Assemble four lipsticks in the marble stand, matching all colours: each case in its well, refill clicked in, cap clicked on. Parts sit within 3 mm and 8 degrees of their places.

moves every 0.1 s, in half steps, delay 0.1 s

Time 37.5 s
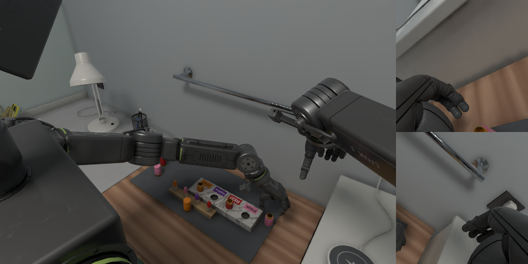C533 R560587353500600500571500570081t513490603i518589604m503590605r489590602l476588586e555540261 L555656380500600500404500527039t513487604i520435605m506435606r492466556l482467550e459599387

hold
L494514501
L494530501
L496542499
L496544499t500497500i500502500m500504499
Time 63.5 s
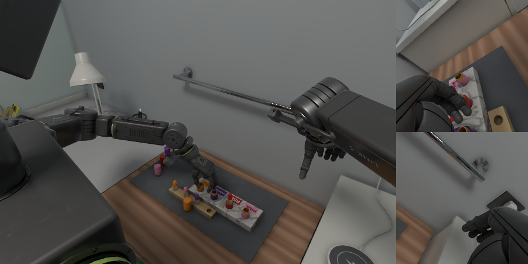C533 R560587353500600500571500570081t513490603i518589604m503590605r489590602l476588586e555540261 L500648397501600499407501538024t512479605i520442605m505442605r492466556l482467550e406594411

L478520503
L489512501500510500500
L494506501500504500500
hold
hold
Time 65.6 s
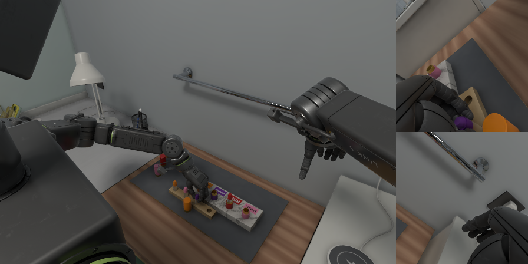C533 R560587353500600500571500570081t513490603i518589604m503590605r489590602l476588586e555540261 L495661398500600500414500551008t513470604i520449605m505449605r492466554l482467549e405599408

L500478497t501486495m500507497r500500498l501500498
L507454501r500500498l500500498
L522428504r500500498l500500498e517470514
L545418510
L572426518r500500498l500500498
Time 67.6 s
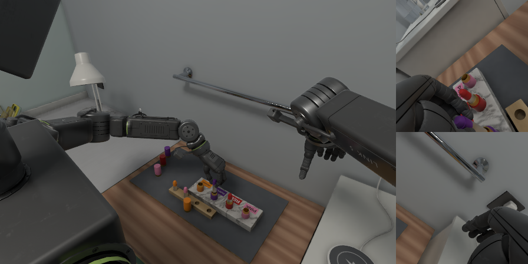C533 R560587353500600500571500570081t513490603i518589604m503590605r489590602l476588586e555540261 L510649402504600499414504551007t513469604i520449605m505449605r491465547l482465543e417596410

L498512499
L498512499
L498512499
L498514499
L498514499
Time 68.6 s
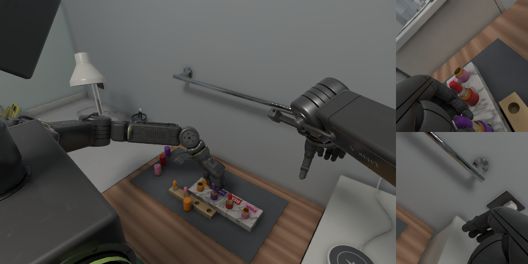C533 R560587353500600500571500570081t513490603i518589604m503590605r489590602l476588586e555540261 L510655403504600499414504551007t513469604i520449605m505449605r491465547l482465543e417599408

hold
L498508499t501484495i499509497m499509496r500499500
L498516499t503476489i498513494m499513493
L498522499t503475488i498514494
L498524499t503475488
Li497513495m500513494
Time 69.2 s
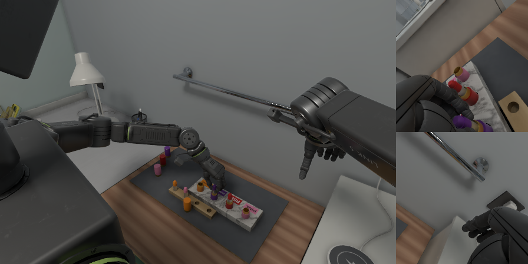C533 R560587353500600500571500570081t513490603i518589604m503590605r489590602l476588586e555540261 L510655403504600499414504551005t513468604i520450604m504450604r491464547l482465543e418599408

Lt503474487i497512496m500512495
hold
hold
L496508499t501486495i498507498m500506498
L497498498t500501500i499500500m500501500
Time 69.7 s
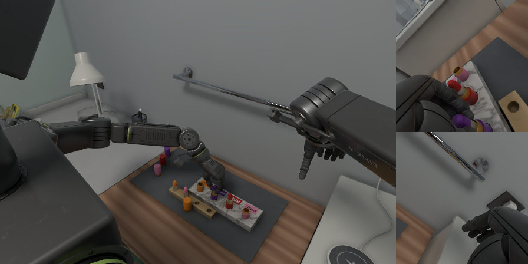C533 R560587353500600500571500570081t513490603i518589604m503590605r489590602l476588586e555540261 L510656403505600499414504551005t513468604i520450605m504450604r491464547l482465543e418600408

L497496498i500499500m500499500
Lt500501500i500498500m500499500
Lt500501500i500498500m500498500
Lt500502500i500497500m500497500
Lt500509500i500493500m500492500r500502502l500501503
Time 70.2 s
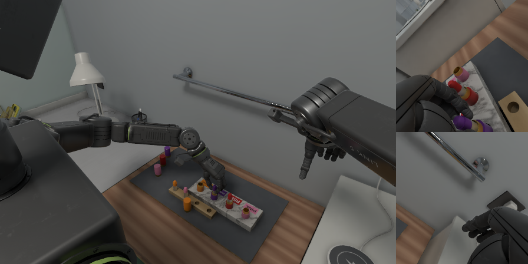C533 R560587353500600500572500570081t513490603i518589604m503590605r489590602l476588586e555540261 L510655402504600499414504551010t512471604i520447605m504448605r491464547l482465543e417599408

Lr500502503
Lt500506500i500497500m501496500r500502506l500501505
Lm501500500
L498492499
L498478499r500500502l500500501
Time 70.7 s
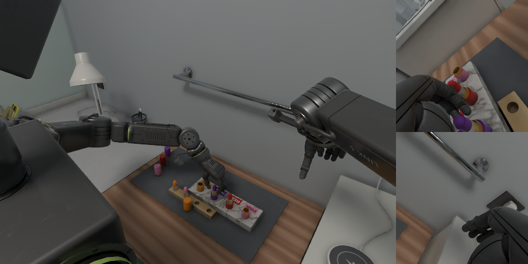C533 R560587353500600500571500570081t513490603i518589604m503590605r489590602l476588586e555540261 L510655402504600499414504551025t512479604i520441605m505441605r491466553l481466548e417599408

L492454501r500500502l501500501e493474512
L478428503
L452428506500500503500
L419456510l500501501
L398494514501500506500
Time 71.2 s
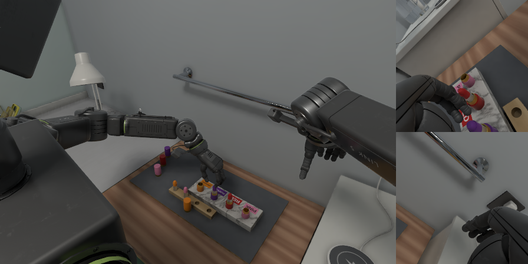C533 R560587353500600500571500570081t513490603i518589604m503590605r489590602l476588586e555540261 L507646403504600500414503551025t512479604i520442605m505442605r491466555l482466549e413594410

L389526515
L405540512501500506500
L431544507
L459534504
hold
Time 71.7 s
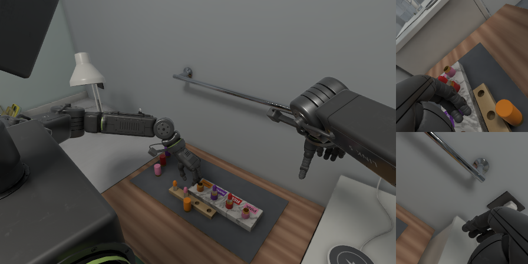C533 R560587353500600500571500570081t513490603i518589604m503590605r489590602l476588586e555540261 L488649406501600500414501551025t512479604i520442605m505442605r491466555l482467550e397592410

hold
hold
hold
L497514498
L496530499
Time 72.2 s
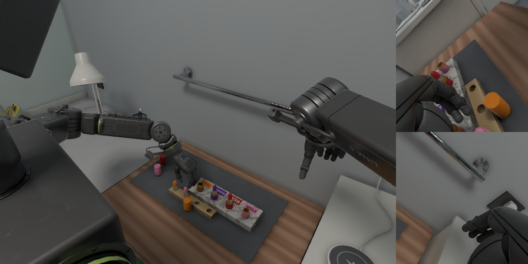C533 R560587353500600500571500570081t513490603i518589604m503590605r489590602l476588586e555540261 L486652406500600500414500551025t512479604i520442605m505442605r491466555l482467550e395593410

L496542499
L497544498t500498500i500502500m500501500
L500536497t500496500i500504500m500504500
L500528497i500504500
L498516499t500496500i500505500m500504500
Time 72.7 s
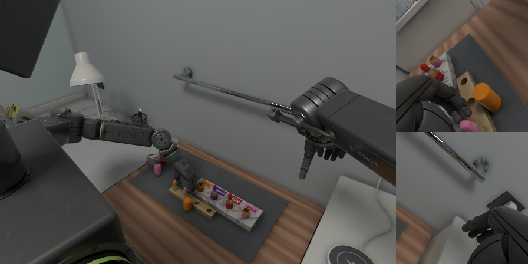C533 R560587353500600500571500570081t513490603i518589604m503590605r489590602l476588586e555540261 L485660406500600500414500551020t512477604i520444605m505444605r491466555l482467550e396596409

Lt500497500i500505500m500504500
Lt500497500i500505500
Lt500497500i500505500m500504500
Lt500497500i500505500m500504500
Lt500501500i499501500m500504501
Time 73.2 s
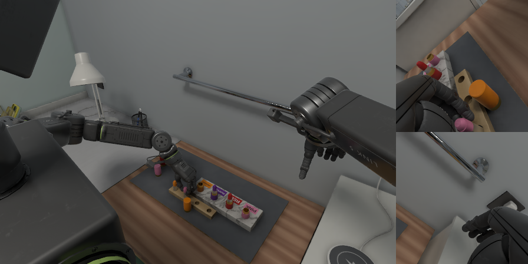C533 R560587353500600500571500570081t513490603i518589604m503590605r489590602l476588586e555540261 L485661406500600500414500551010t513473604i521451606m505449605r491466555l482467550e396597408

Lt500498499i499502499m499500500
Lt501491497i499504498m500502498r500500499l501500499
L498492499t501488497i499505498m500503498r500500497l501500498
L498476499
L509454495i499505498l501500498e505480509
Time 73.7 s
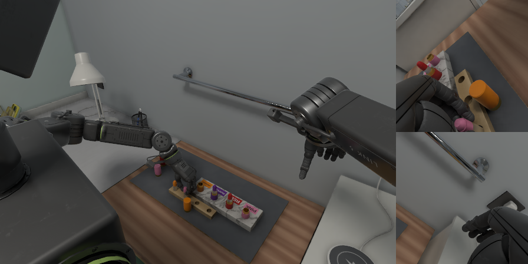C533 R560587353500600500571500570081t513490603i518589604m503590605r489590602l476588586e555540261 L485661406500600500414500551008t512472604i520452605m505450605r492466553l482467548e396597408

L528430484i499506498m500504498r500500498l501500498e519472515
L552420472m500505498r500500498e542478515
L579422460r500500498l500500498
L595434453r500500498l500500498
L607446447r500500498
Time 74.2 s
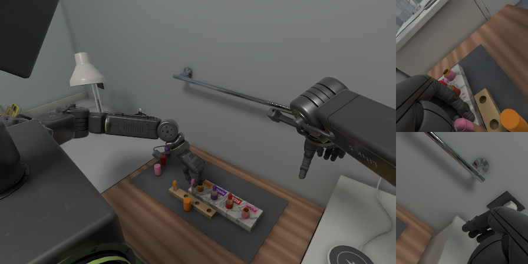C533 R560587353500600500571500570081t513490603i518589604m503590605r489590602l476588586e555540261 L494647402500600500414500551008t512471604i520452605m506450605r492467551l483467546e401593411

L613454443502500501500
L614458442
L614466442502500501500t501490496r500499499l500499499
L617474441t502488496i498506498m499505497e622492473
L611494442t502487496i498507498m499506497r500499499
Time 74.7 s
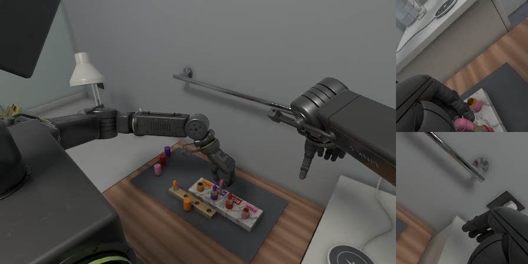C533 R560587353500600500572500570081t513490603i518589604m503590605r489590602l476588586e555540261 L520638390498600501414498551007t512471604i520452605m505450605r492466549l482467544e428593409

L601522449t502487496r500499499l500499499
L576544461
L545552474
L520542488
Li499508497r499499499l500499500
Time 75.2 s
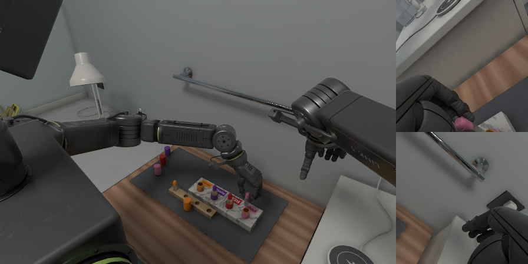C533 R561587353500600500571500570081t513490603i518589604m503590605r489590602l476588586e555540261 L535645382498600501414498551007t513471604i520452606m505451604r492465548l482466543e443594402

hold
hold
hold
hold
L497502500497500500500
L495506504494500501500
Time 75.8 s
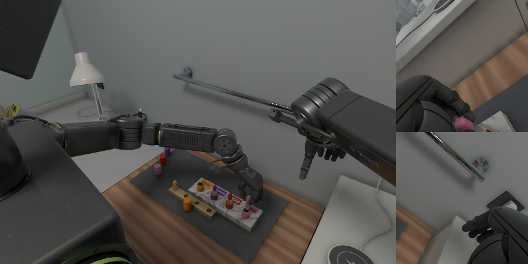C533 R560587353500600500571500570081t513490603i518589604m503590605r489590602l476588586e555540261 L536647382499600501414499551007t513471604i521452605m505451604r491464547l482465543e444596401

L495510504493500499500
L496512502494500501500
L496512499
L496514499
L496514499
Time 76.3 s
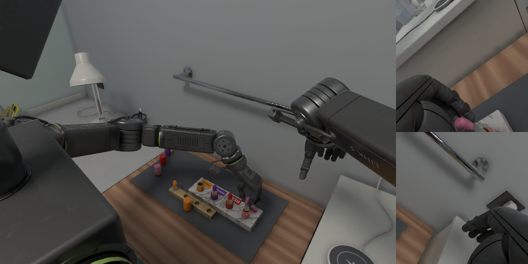C533 R560587353500600500571500570081t513490603i518589604m503590605r489590602l476588586e555540261 L535649382498600497414500551007t513471604i521452605m505451604r491464547l482465543e443598400

L498514499
L498514499
L498514499
L497514500
L497514500
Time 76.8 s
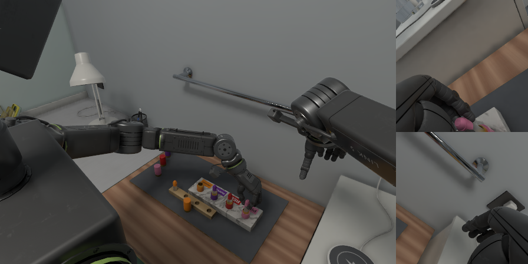C533 R560587353500600500571500570081t513490603i518589604m503590605r489590602l476588586e555540261 L535652382498600497414500551007t513471604i521452605m505451604r491464547l482465543e444599399

L497514500
L497514500
L497510498
hold
hold
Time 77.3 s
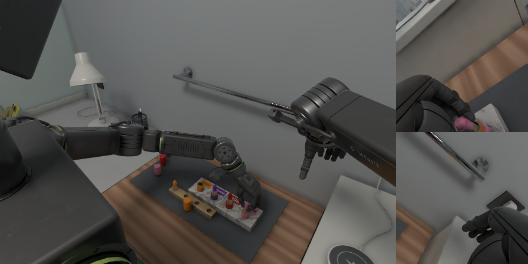C533 R560587353500600500571500570081t513490603i518589604m503590605r489590602l476588586e555540261 L535655383498600497414500551007t513471604i521452605m505451604r491464547l482465543e444600398

hold
hold
L497510500t502480492i497511495m500509496
L497516500t503475489i496513494m500511495
L497522500t503474488i496514494m499512495
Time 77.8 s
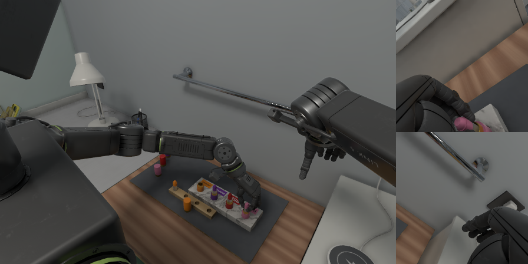C533 R560587353500600500571500570081t513490603i518589604m503590605r489590602l476588586e555540261 L535655382498600497414500551006t512471604i521453605m505451604r491464547l482465543e444601398

L497524500r500499500
L497524500
Lt505474488m501512494
hold
hold
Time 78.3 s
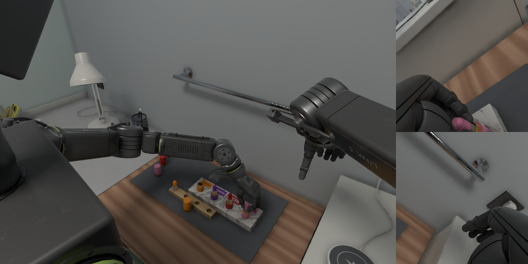C533 R560586352500600500571500570081t513490603i518589604m503590605r489590602l476588586e555540261 L535656382499600497414501551006t511470604i518452605m504451604r491464547l482465543e444601398

hold
hold
L496510502t502486495i500508497m499506497
L496500502t501500500i500501500m500501500
L497498500t500501500i499499500m500499500
Lt500501500i499498500m501498500
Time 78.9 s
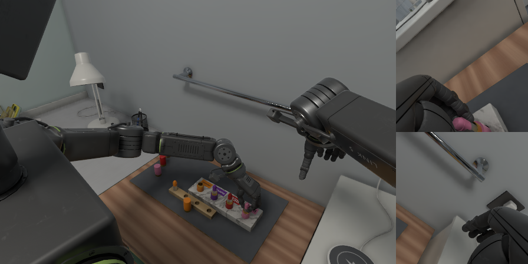C533 R560587353500600500571500570081t513490603i518589604m503590605r489590602l476588586e555540261 L535656382498600497414500551008t512472604i519452605m505451604r491464547l482465543e444601398

L496500499t500501500i499497500m500497500
Lt500502500i500497500m500497500
Lt500507500i500491500m500492501r500502502l500502502
Lt501506500i501491500r500501502l500501502
Li501495500m500496501r500502505l501502504
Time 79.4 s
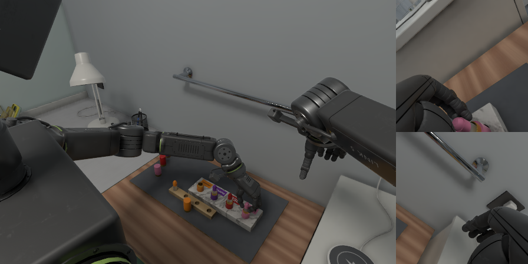C533 R560587353500600500572500570081t513490603i518589604m503590605r489590602l476588586e555540261 L535656382498600497414500551016t512475604i518447605m505446604r491464548l482465543e444601398

Li501499500r500500504
L498490499r500500503l500500501
L498476499r500500502l500500501
L493454502i501500500l500500501e495474516
L482428506r500500502
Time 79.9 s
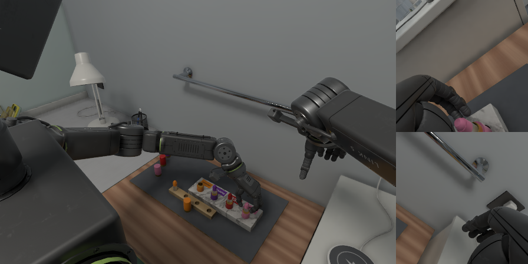C533 R560587353500600500571500570081t513490603i518589604m503590605r489590602l476588586e555540261 L535655382498600497414500551025t513480604i519442605m505442605r491466553l482467547e444600398

L460424519l500500501
L430440534l500500501
L403466549501500498500r500500501l500500501
L387488557l501500501
L382500560r500501501
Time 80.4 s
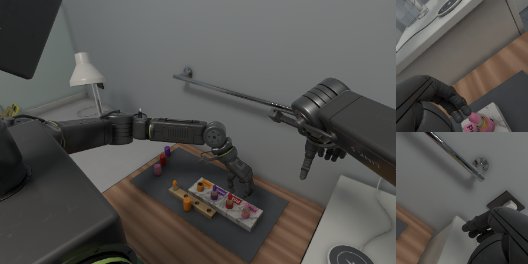C533 R560587353500600500571500570081t513490603i518589604m503590605r489590602l476588586e555540261 L526643387499600498414500551025t513480604i520442605m505442605r491466555l481467549e434595406

L381506562l501500501e389490525
L379510561502500501500e390486518
L379510561e392484512
L380512559e392484505
L382514560500502500500e397482498
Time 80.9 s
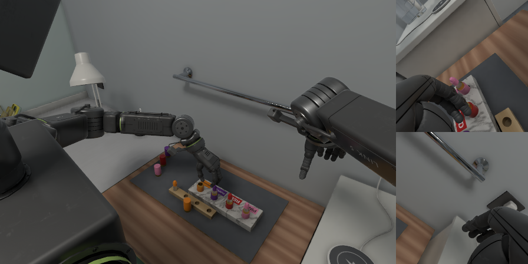C533 R560587353500600500571500570081t513490603i518589604m503590605r489590602l476588586e555540261 L500644401500600499414500551025t513480604i520442605m505442605r492466556l482467550e405592411

L386520558501502498500
L390528556
L409532546
L437536532502500501500
L464530517
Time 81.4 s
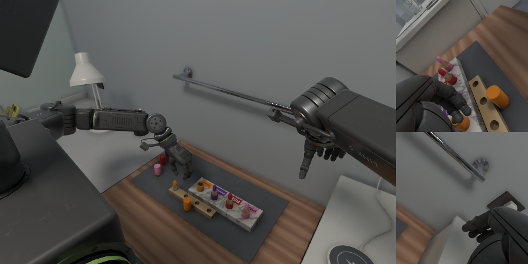C533 R560587353500600500571500570081t513490603i518589604m503590605r489590602l476588586e555540261 L480648412501600499414501551025t513480604i520442605m505442605r492467556l482467550e390589410

hold
hold
hold
hold
hold
hold
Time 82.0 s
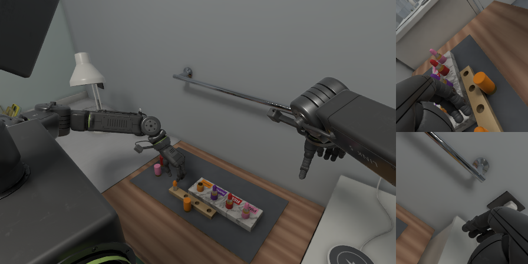C533 R560587353500600500571500570081t513490603i518589604m503590605r489590602l476588586e555540261 L475652414500600500414500551025t513480604i520442605m505442605r492467556l482467550e387590409

hold
L501498496
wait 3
L498514499
L497530500
L497542500
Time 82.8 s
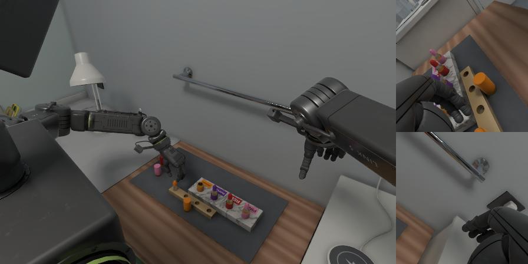C533 R560587353500600500571500570081t513490603i518589604m503590605r489590602l476588586e555540261 L475652414500600500414500551025t513480604i520442605m505442605r492467556l482467550e388590409

L497544500t500498500i500503500m500503500
L498538499t500496500i500505500m500505500
L498528499i500505500m500505500
Lt500497500i500505500m500505500
L500506497t500497500i500505500m500505500
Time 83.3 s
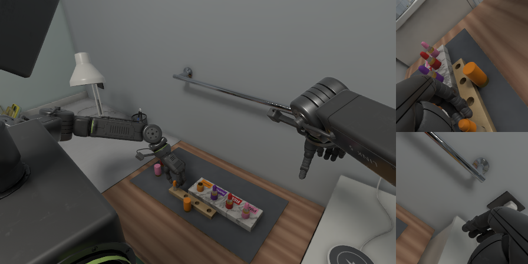C533 R560587353500600500571500570081t513490603i518589604m503590605r489590602l476588586e555540261 L475660414500600500414500551018t513477604i520446605m505446605r492467556l482467550e389594408

Li500505500m500505500
Lt500497501i500505500m500506500
Lt500497501i500506500m500506500
Lt500499499i499501499m500501499
L498500499t501492497i499503498m500502498r500500499l500500499
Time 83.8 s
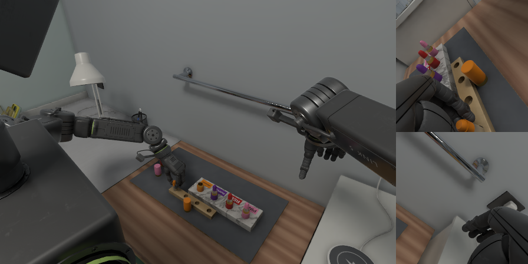C533 R560587353500600500571500570081t513490603i518589604m503590605r489590602l476588586e555540261 L475661414500600500414500551009t513475605i521453606m505453606r492467556l482467550e389594408

Lt501486495i498504498m500504497r500500497l500500498
Lt501484495i498507498m499506497
L498496499t501486496m499507497l501500498
L500484497i499509497r500500498l501500498
L504468498r500500498
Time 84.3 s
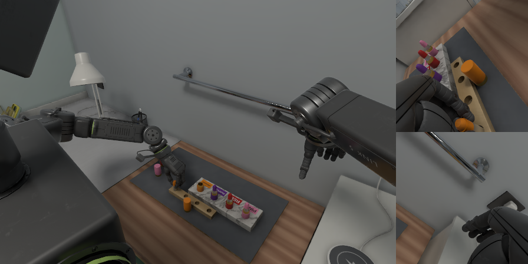C533 R560587353500600500571500570081t513490603i518589604m503590605r489590602l476588586e555540261 L475661414500600500414500551007t513472604i520452606m505453605r492467553l482467547e389594408

L515440497r500500498l500500498
L532418495502498501500
L560414491503498502500r500500498l500500498e545478520
L585426488504500505500
L604450487504500505500r500500498l500499498
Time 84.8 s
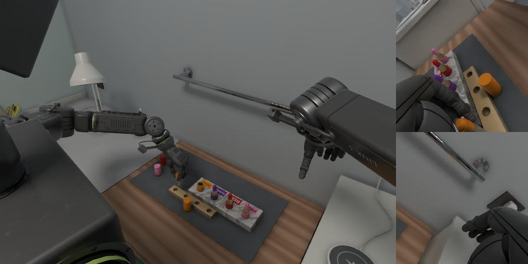C533 R560587353500600500571500570081t513490603i518589604m503590605r489590602l476588586e555540261 L480650414499600501414499551007t513472604i521453606m505453605r492467551l482467545e391591410

L606476484504500505500
L584500487
L551516489r500499499l500499499
L522516494503500500500
hold
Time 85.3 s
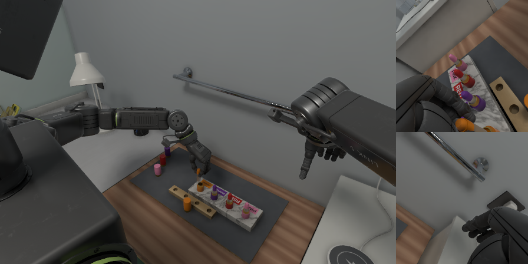C533 R560587353500600500571500570081t513490603i518589604m503590605r489590602l476588586e555540261 L499646412496600502414495551007t513473604i521453606m505453605r492466548l482465543e410592411

L501504498
Lr500499499
hold
hold
L496500499497500498500
